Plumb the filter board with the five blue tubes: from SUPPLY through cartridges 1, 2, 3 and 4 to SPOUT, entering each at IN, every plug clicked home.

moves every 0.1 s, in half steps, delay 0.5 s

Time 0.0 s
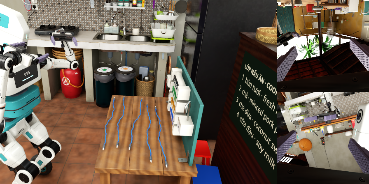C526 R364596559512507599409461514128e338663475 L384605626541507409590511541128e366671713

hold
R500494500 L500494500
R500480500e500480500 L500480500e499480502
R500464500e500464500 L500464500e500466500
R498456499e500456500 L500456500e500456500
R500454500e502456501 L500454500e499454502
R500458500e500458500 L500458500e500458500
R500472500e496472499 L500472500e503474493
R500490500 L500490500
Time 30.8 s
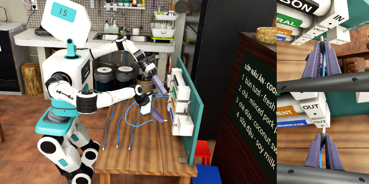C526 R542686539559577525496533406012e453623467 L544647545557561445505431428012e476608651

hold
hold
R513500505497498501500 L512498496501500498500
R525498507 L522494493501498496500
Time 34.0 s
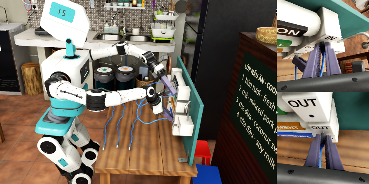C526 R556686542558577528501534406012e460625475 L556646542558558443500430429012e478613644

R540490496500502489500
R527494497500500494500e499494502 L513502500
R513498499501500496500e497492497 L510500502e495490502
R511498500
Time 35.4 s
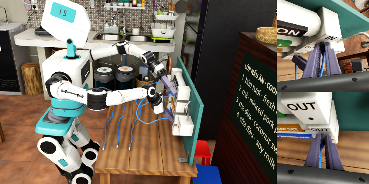C526 R556686542558577528501534406012e460624475 L556646542558558443500430429012e477612645

hold
R496502500499500502516 L494502498499500502516
hold
hold
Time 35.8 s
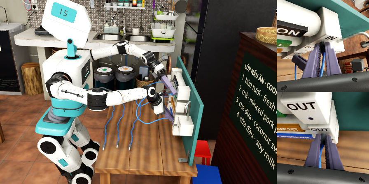C526 R556686542557577528501534406012e460624475 L556646542558558442500429429012e477612645

L496502499502502501500
L499500502
hold
hold
hold
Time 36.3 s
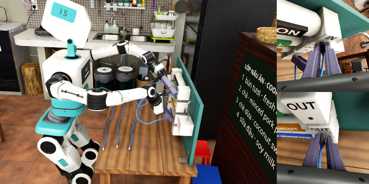C526 R556687542557577528501534406028e460624475 L555646542557558442500429429027e477612645

hold
R489486494501504498500 L491490514502494501500
R477468487501506498500 L479480528505486504500
R466452477501508498500 L467478547507480505500
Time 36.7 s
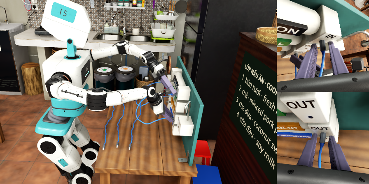C526 R555686542557577528501534406028e460624475 L555646542557559442500430429028e477612645

R460444466501512496500 L459486564511476506500
R453444455501516496500 L453500580512472509500
R450450451501518496500 L447514589512472509500
R452464452501522496500 L445528590512474509500
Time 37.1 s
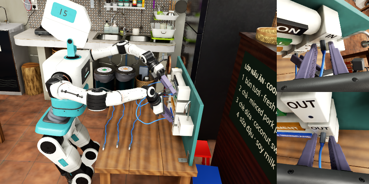C526 R554684541558577528499534406028e458623473 L554645544558559445503431428028e476608647

R452480456501524496500 L442536587514474509500
R453494461499524497500 L436542580513474511500
R453504465499524497500 L432544577511476511500e478478530
R453512472499524497500 L432548579512476509500
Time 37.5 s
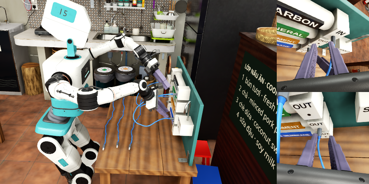C526 R544672533563574522491536407028e447618464 L544643559564566461520436425028e471599656

R451518477498526499500 L431548576512476509500
R448524478496526499500 L430550572513478511500
R447530482496526500500e503496503 L429552574513478511500
R448534485497528501500 L431552575511478511500
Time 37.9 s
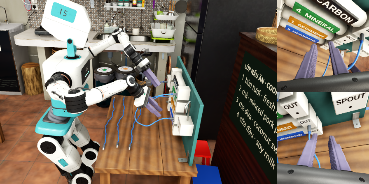C526 R534668524568572511476537410028e439619458 L531651578566572480538444426028e466594665

R447536488495528502500 L431552575511476511500
R445540492494528504500 L434554573511476511500e495498507
R445544492496530505500 L436556574513478511500e497500507
R445546494496530505500 L439556576512478513500e501508509
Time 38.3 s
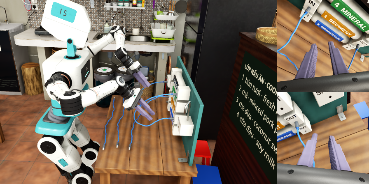C526 R522673519570571496459536416028e438619457 L516661595563577497554453430028e463592670

R445546499495530507500 L443558577510476512500e504514512
R446548501495532507500 L449560579510476512500e505520515
R448550502495534509500 L454562581510476512500e505526515
R453550506496534511500e556506566 L466564579511476511500
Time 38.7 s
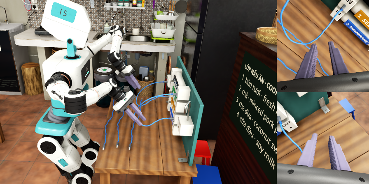C526 R510681516567572479442532425028e444620461 L501673611557581514568462437028e461593673

R459548508498534512500e549490568 L479564578511476511500
R469544510498536512500e543482567 L496564573510478512500
R478540509500536513500e532484561 L511560566508478512500e509554533
R490532509501534513500e524500545 L529556558507480509500e508562529
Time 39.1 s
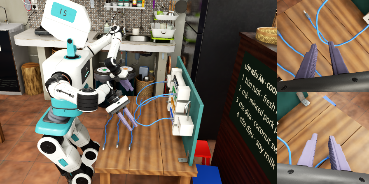C526 R498691516556573462424527440028e457623471 L489686629546584530581474448028e462597677

R500526511501534513500e518514530 L543552550507482509500e510560519
R509522510503534514500 L558544539507482509500e515556506
R520514510503532514500 L570536529507482509500e522544487
R528510511506532513500 L576530520506482507500e527530468
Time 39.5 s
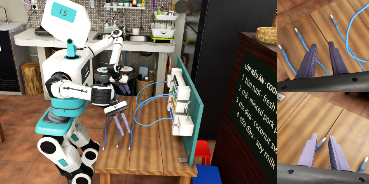C526 R490702518537576447409519463028e466620486 L486700645532584543591485461028e464607682

R531508509507532511500 L577522510506484507500
R526508505503524510500 L562512504504488506500
R520508503502514505500 L542504501501492503500
R510504502502506501500 L521500501500496500500
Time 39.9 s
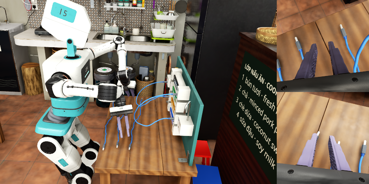C526 R490707520514579441401509488028e470623493 L497711656519583552597494475028e468619683

hold
R500500500500500500500
hold
hold
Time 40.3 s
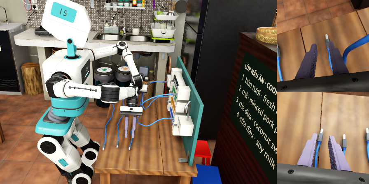C526 R496709522495582442400500510028e472627496 L512715658507582557599500487028e473623675

R495520492 L501506503
R489538483 L500512504
R491542484 L500518506500498500500
R496536488 L500518506
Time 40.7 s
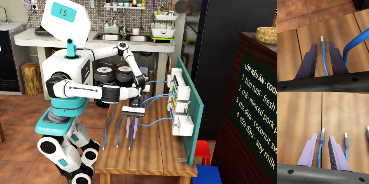C526 R497709522493582443401500511028e472627497 L513715658507582557599500488028e473623675

R497528490 L500516504
R498522493 L501512503
R500514496 L501508503
R501506498 L501506503
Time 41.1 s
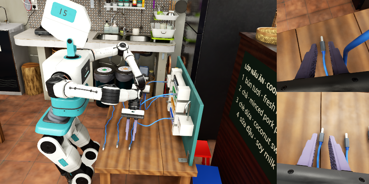C526 R496715519493582443401500511028e472630495 L513717659507582557599500488028e473624675

hold
hold
R500504500500500500472 L499504502500500500472
hold
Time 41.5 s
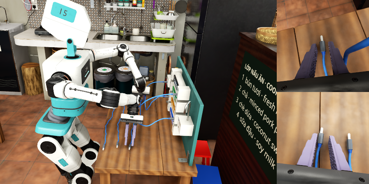C526 R495721518493582443401500511028e472633494 L513720660507582557599500488028e473626675

hold
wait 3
L502504501
hold
hold
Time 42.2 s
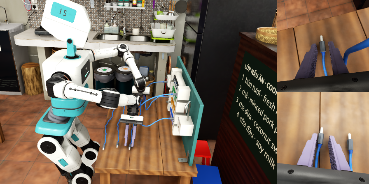C526 R495721518493582443401500511018e472633495 L513721660507582557599500488022e473626675

hold
R503490499500494496500 L502488501501504498500
R503474499497486490500 L502474501501510498500
R498458499497478486500 L492460503501514496500
R490454503496472483500 L481456506501518496500
R476454506497470480500 L460456509501520496500
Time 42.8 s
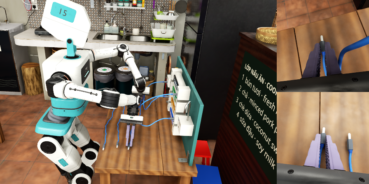C526 R495721518494582443401500511012e472633495 L513721660507582557599500488011e473626675

R463456514499470480500 L442458512501522496500
R454456532503472482500 L432456511501522496500e456478554
R453454551504474482500e504458529 L434450510502524494500e453490557
R464456574506474483500e512442564 L449444500502526494500
